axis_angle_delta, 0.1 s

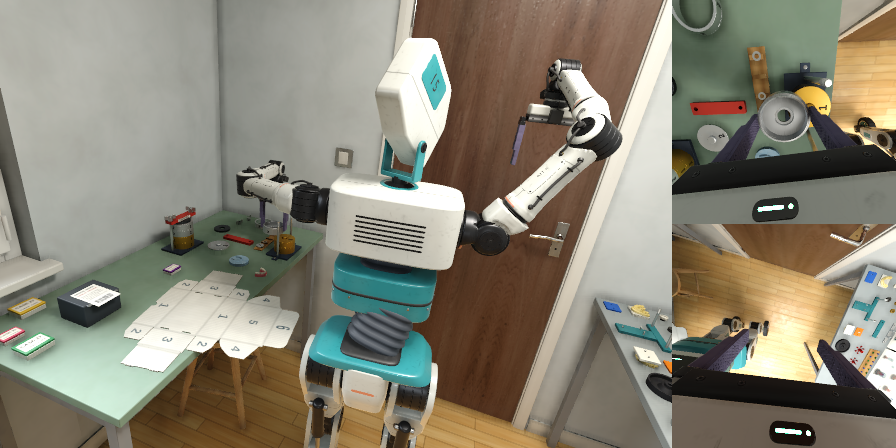R 331 -385 1358, 0 0 -100, 0 -100 0, 128. L 522 530 913, 0 1 -100, 0 -100 -1, 91. Base. Camera -908 -50 1566, 91 19 -38, 24 -97 9

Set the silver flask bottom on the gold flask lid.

right position: -0.1 0.0 0.0
left position: 0.0 -2.6 0.1; rotation: -0.91 0.41 0.04 0.2; gripper: 8.5
